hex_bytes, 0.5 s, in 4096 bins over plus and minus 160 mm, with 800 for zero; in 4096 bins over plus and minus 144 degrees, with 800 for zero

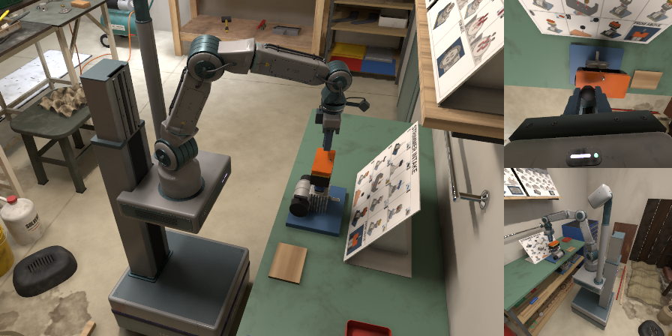R 229 737 1016, -1 100 0, -12 0 -99, 26. Base. Camera 987, 0 63 77, 100 0 0

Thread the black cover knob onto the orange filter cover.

8369938187FE7FF748CFE800800800
